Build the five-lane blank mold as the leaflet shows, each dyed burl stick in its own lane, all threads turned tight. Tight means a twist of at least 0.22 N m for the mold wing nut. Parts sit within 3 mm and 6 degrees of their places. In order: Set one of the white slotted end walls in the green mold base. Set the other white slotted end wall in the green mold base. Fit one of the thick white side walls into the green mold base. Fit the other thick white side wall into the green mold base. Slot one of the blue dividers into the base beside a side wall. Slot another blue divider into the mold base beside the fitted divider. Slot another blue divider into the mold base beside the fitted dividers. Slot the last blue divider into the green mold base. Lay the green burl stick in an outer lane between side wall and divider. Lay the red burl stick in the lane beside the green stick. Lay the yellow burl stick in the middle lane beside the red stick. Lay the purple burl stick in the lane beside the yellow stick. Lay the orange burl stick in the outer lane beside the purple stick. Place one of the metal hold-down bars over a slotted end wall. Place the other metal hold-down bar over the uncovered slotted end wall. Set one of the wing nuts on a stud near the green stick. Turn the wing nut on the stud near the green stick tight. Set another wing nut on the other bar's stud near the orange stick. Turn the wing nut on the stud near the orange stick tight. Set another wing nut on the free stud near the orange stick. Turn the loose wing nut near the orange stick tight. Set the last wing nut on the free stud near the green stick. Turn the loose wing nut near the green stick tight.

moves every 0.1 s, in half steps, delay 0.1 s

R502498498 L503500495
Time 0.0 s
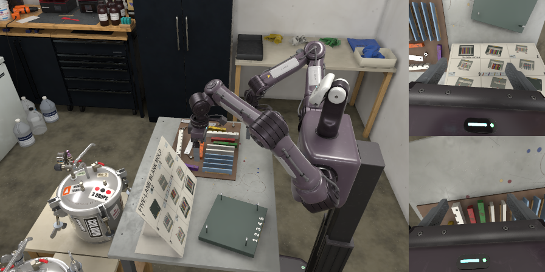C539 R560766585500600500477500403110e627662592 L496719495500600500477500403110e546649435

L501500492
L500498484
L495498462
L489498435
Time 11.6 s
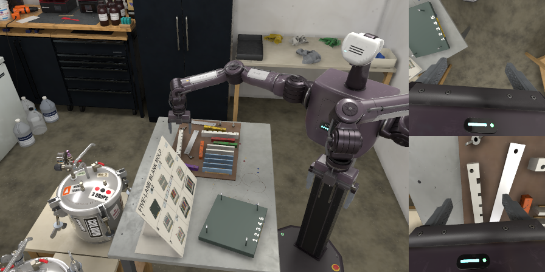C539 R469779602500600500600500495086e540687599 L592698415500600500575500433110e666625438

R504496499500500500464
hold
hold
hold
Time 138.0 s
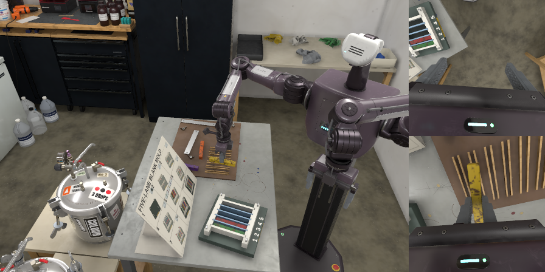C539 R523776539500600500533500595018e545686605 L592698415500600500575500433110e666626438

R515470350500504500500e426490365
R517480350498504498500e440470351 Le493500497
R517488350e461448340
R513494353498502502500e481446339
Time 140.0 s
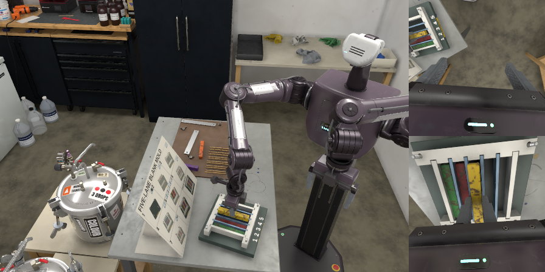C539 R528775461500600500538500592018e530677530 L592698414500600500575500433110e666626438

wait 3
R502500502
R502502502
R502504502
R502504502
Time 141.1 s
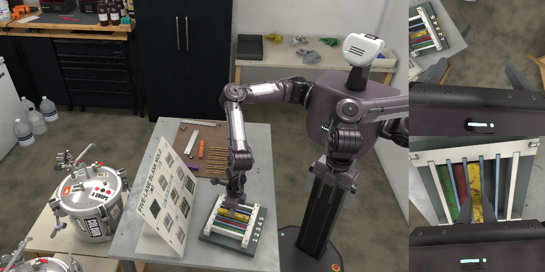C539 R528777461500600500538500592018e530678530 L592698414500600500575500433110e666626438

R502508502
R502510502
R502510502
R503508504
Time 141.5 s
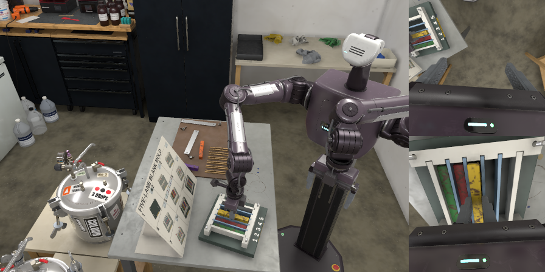C539 R528779461500600500538500592018e530679529 L592698414500600500575500433110e666626438

R502504502
R502502502
hold
hold
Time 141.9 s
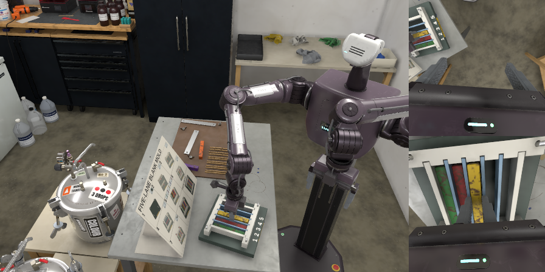C539 R528781461500600500538500592018e530680529 L592698414500600500575500433110e666626438

hold
R502498502500500502511
hold
hold
hold
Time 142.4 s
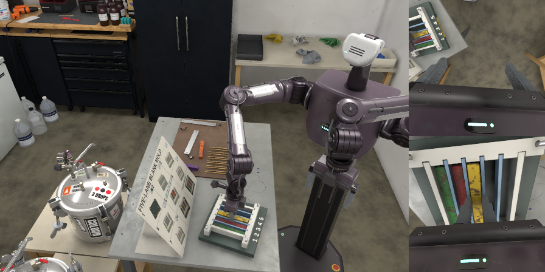C539 R528781461499600500538500592018e530680529 L592698414500600500575500433110e666626438

hold
hold
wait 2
R504496501
R504494501
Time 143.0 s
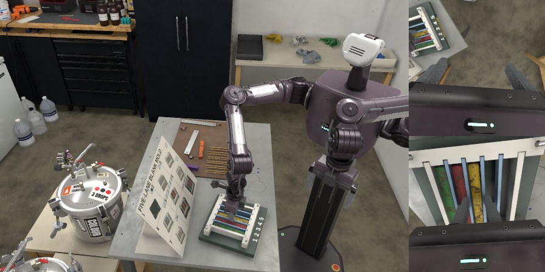C539 R528781461499600500538500592029e530680529 L592698414500600500575500433110e666626438

R502490502
R502488502
R503490504
R501490510500500500503
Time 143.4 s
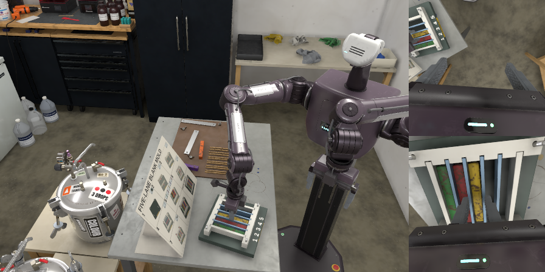C539 R528779461499600500538500592029e530679529 L592698414500600500575500433110e666626438

R500484530
R498478555
R491478592500498500500
R486482623e484486611
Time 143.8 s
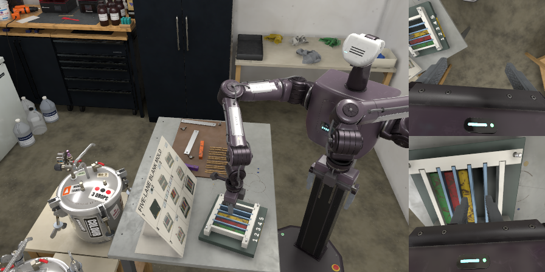C539 R527776470499600500538500593032e528677536 L592698414500600500575500433110e666626438

R475490647500496500500e493490634
R468496656
R459500651500496500500
R454504640502496500500
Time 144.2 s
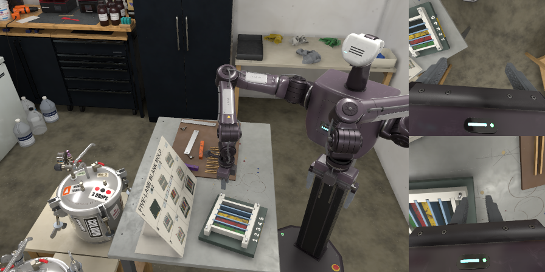C539 R521774503499600499535501594032e527676567 L592697415500600500575500433110e666626438

R446514629502496500500
R440520614
R430522601502496500500
R424522590
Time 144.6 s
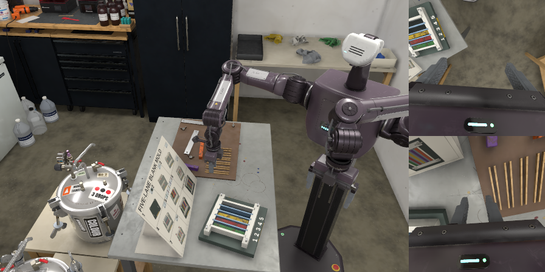C539 R508778530500600500533500594032e536683592 L592698415500600500575500433110e666626438

R418516577500496502500
R414510563500496502500
R418504546
R428500531500496502500
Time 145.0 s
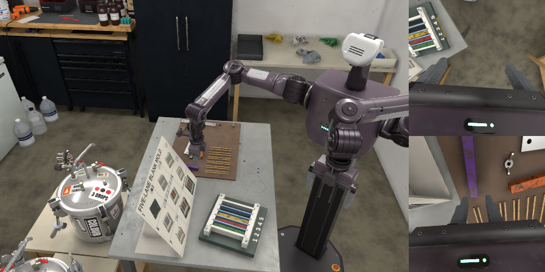C539 R489781547500600500530500595032e538685596 L592698415500600500575500433110e666626438

R446496518
R465496511
R482496505
R496498503
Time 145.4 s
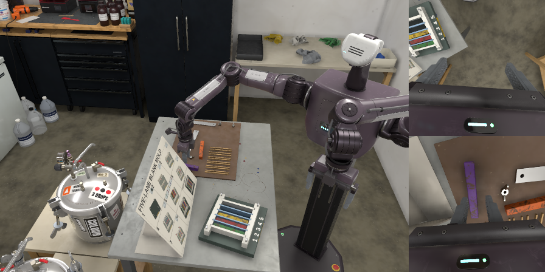C539 R477781550500600500528500596032e535684591 L592698414500600500575500433110e666626438

R502498502500500500500
hold
hold
hold
hold
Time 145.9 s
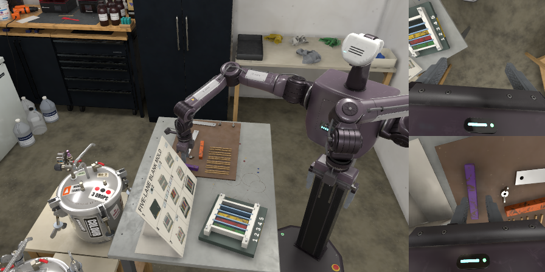C539 R477782550500600500528500596032e534684590 L592697415500600500575500433110e666626438

hold
R506496499
hold
hold
R504498499
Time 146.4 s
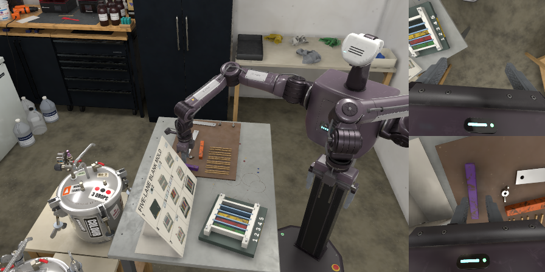C539 R477781550500600500528500596032e534684590 L592698415500600500575500433110e666626438

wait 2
R504500497
R503506495
R503518492500502500500
R503526490500504500500
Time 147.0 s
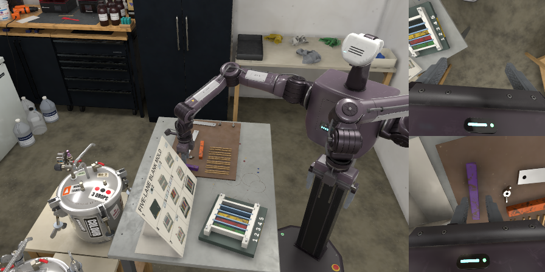C539 R477783549500600500529500596032e534684589 L592698415500600500575500433110e666626438

R503526492
R503522495
R504512501
R504502501
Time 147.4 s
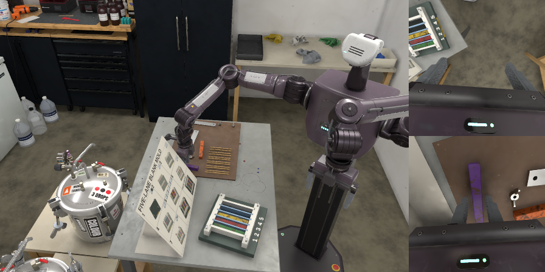C539 R477789548500600500530500595032e532685586 L592698414500600500575500433110e666626438

hold
hold
R504498501500500500468
hold
hold
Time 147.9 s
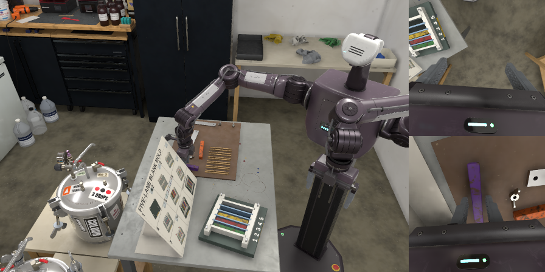C539 R477789548500600500530500595032e532686586 L592697415500600500575500433110e666626438

R502496500
hold
hold
hold
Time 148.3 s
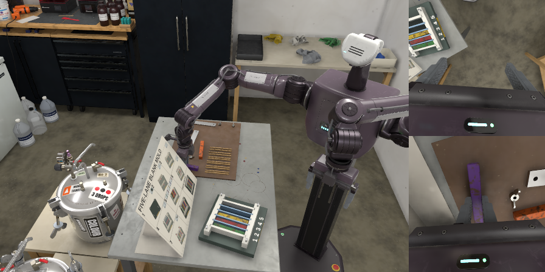C539 R477789548500600500530500595018e532685586 L592698415500600500575500433110e666626438

hold
R504490499
R504480501
R504470501
R504464501
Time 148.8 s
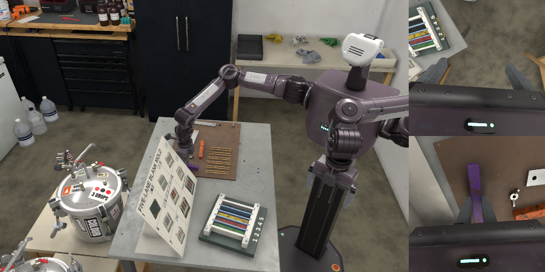C539 R477787548500600500530500595018e533685587 L592698414500600500575500433110e666626438

R504470499
R506480499
R516490498
R527496492
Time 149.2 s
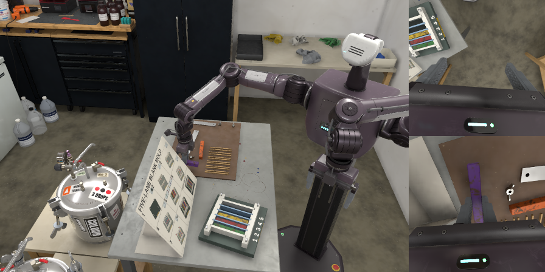C539 R477782548500600500530500595018e533684588 L592697415500600500575500433110e666626438

R548496483500502500500
R569492474
R587482461500504500500
R599472445500504500500
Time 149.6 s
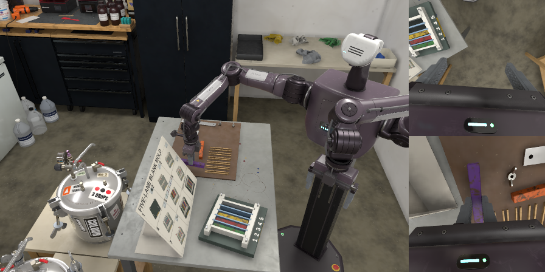C539 R487781544500600500531500595018e536685593 L592698415500600500575500433110e666626438

R599468429
R595468415500502500500
R587470402500504498500e472478443
R578474394500504498500
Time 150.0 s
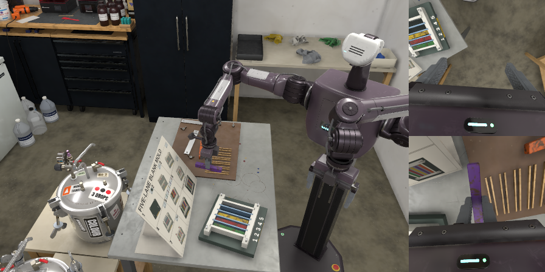C539 R508775529499600500533500594018e536685593 L592697415500600500575500433110e666626438

R570476381500504500500
R564482371
R555488361500502498500e473466356
R546494360500504498500e488470348
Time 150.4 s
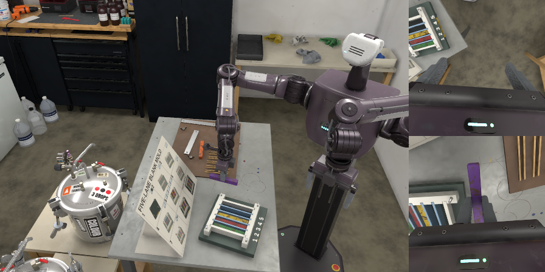C539 R523770502499600501536500593018e528679572 L592698414500600500575500433110e666626438

R534498372e501486366
R527502391498502500500
R515508425
R510514458
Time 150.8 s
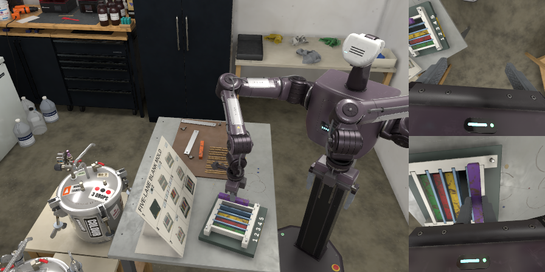C539 R530770474500600501538499593018e527675543 L592698414500600500575500433110e666626438

R506516483
R501516496
R500510502
R502504502
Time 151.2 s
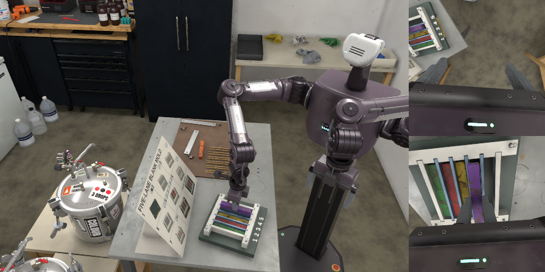C539 R531774467500600500538500593018e528677536 L592697414500600500574500433110e667626438

R502500502500502502500
hold
hold
hold
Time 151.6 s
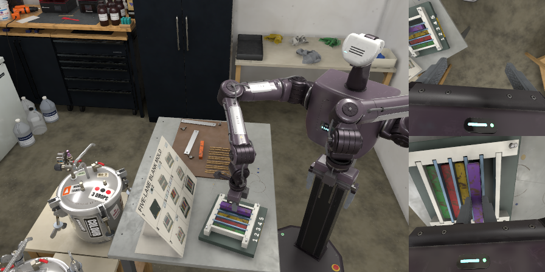C539 R531775468500600500539500592018e528678536 L592698414500600500575500433110e666626438

hold
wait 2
R501498504
hold
R502498502
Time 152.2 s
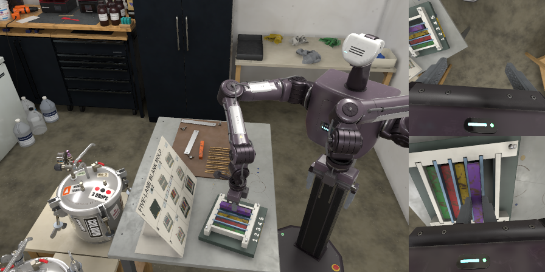C539 R531775468500600500539500592018e528678537 L592698414500600500575500433110e666626438

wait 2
R504500501
R504502501
R504502499
R502502500
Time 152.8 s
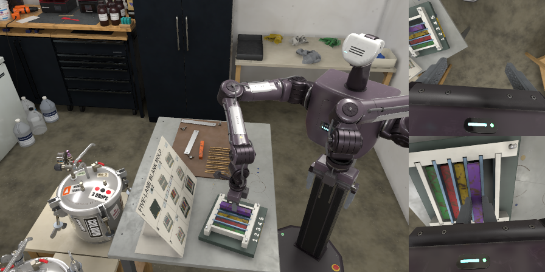C539 R531775468500600500539500592018e528678536 L592698414500600500575500433110e666626438

R502504502
R502506502
R502508502
R504510501
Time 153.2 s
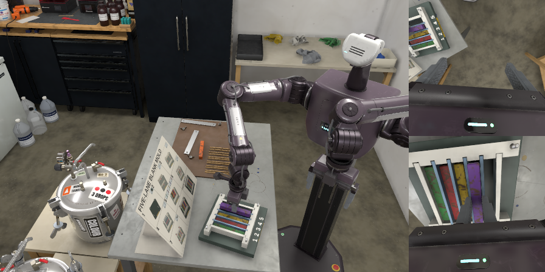C539 R531777468499600500539500592018e528679536 L592698414500600500575500433110e666626438

R504510501
R502508502
R502508502
R504508501
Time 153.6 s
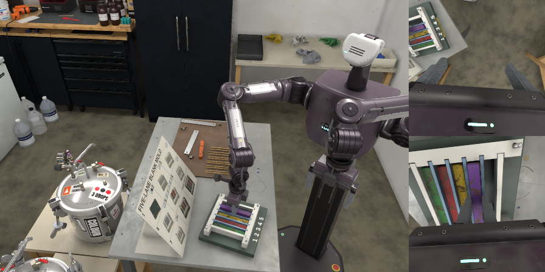C539 R531779468500600500539500592018e528680536 L592698414500600500575500433110e666626438

R504508501
R502506500
hold
hold
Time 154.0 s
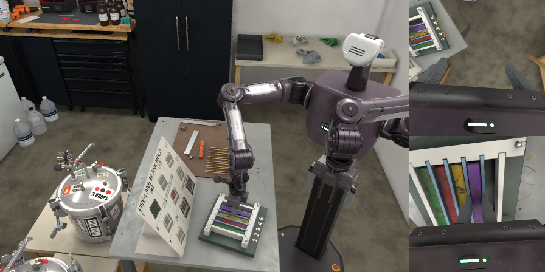C539 R531781468500600500539500592018e528681535 L592698414500600500575500433110e666626438

hold
R502498502500500500511
hold
hold
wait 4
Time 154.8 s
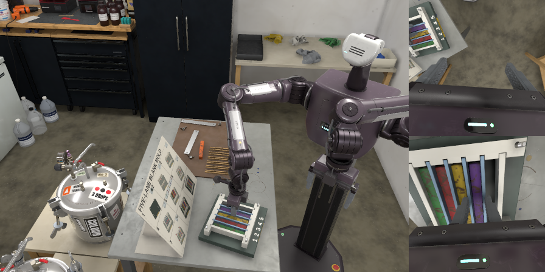C539 R531781468500600500539500592029e528681535 L592698414500600500575500433110e666626438

hold
R502496502
R502494502
R504492501
R504490501
R503488504
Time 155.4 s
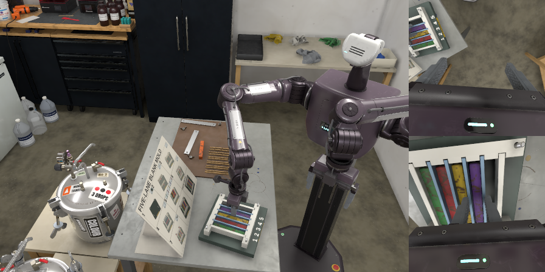C539 R531780468500600500539500592029e528681535 L592698414500600500575500433110e666626438

R501484508500502500503
R497480521500508500500
R490476540500514500500
R482480569500524500500e489492564
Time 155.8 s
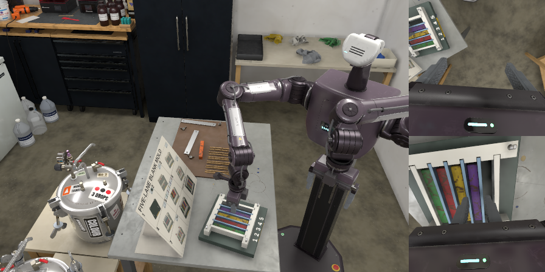C539 R530777470500600500541500591029e527679538 L592698414500600500575500433110e666626438

R474486597500534500500e491494588
R465492620500538500500e496504612
R461498633500542500500e506508626
R458502640500544500500
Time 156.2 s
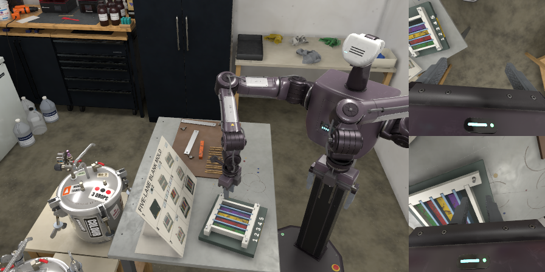C539 R524774490500600500561500579032e526679559 L592698414500600500575500433110e666626438

R458506642500542500500
R460512641502542500500
R460520641502544500500
R460522641502544500500
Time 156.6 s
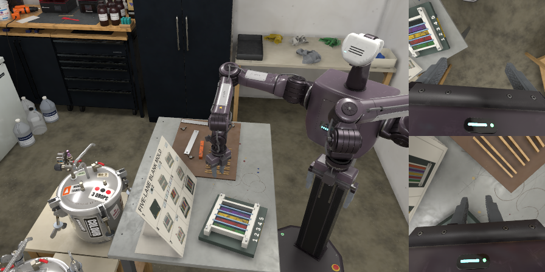C539 R514776521500600500584500554032e533683589 L592697415500600500575500433110e666626438

R458520644500542500500
R460516639500542502500
R461512635502542502500
R465506622502540500500
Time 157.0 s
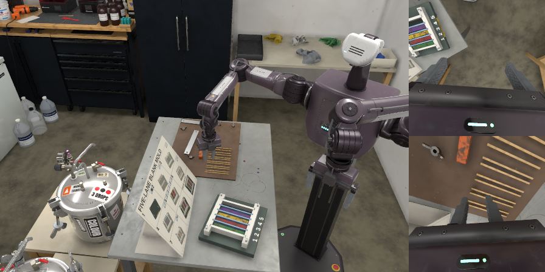C539 R505781553500600500597500524032e548688608 L592698415500600500575500433110e666626438

R470500601500536500500
R480498574500528500500
R487496546500518502500
R496498525502510502500
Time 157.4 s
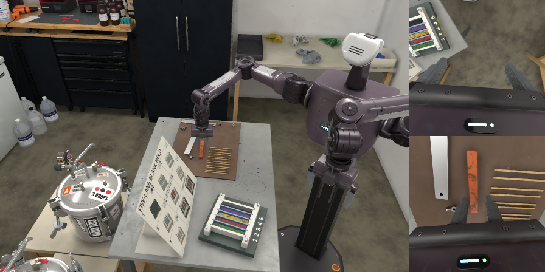C539 R498782576501600500600499497032e556689615 L592698415500600500575500433110e666626438

R501498510
R502498502
hold
hold
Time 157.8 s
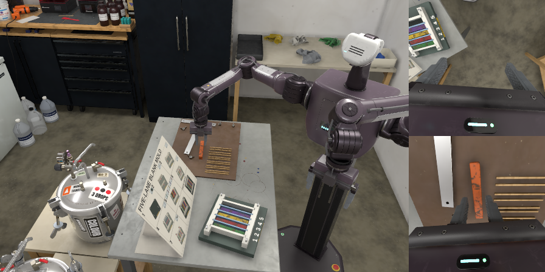C539 R497782579500600500600500492032e557689616 L592698414500600500575500433110e666626438

hold
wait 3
R504496497
hold
R504498499
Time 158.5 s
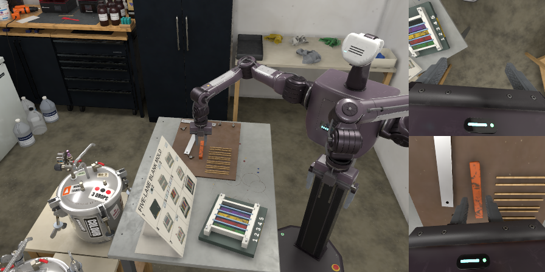C539 R497781579500600501600500492032e557689615 L592698415500600500575500433110e666626438

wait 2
R504502501
R504508501500502500500
R504518499
R504526499
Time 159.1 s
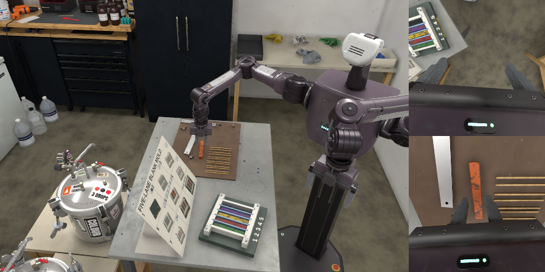C539 R497783579500600500600500492032e556689615 L592698415500600500575500433110e666626438

R504526499
R504522501
R502512502
hold
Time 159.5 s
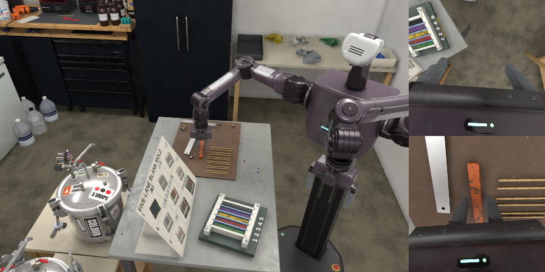C539 R497789579500600501600500491032e555689614 L592698414500600500575500433110e666626438

R504498499
R504496499498500500468
hold
R502498500
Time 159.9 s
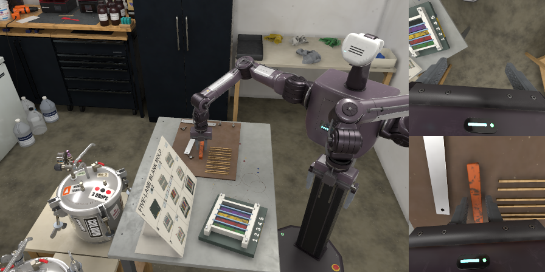C539 R497789579501600500600499491032e555689614 L592698415500600500575500433110e666626438

hold
hold
hold
hold
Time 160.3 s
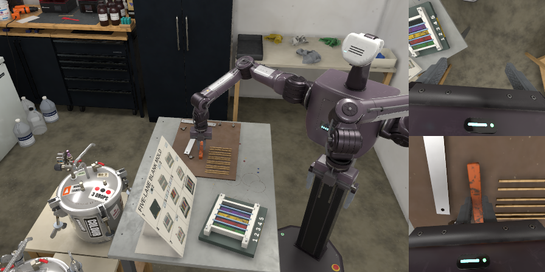C539 R497789579501600500600499491018e555689614 L592698415500600500575500433110e666626438

hold
R504490499
R504480499
R504472501
R504466501
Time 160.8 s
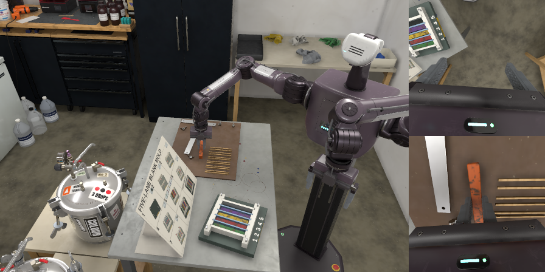C539 R497787579500600500600500491018e555689615 L592698415500600500575500433110e666626438

R504470499
R504480497
R506490487500496500500
R512496472500488500500
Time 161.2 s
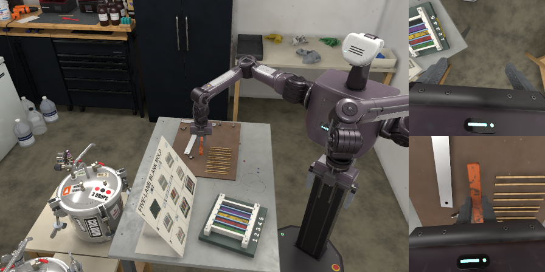C539 R497782579500600500600500491018e557689616 L592698415500600500575500433110e666626438

R522494446500478500500
R533490418500468500500
R543478393500462502500
R548470374500456500500
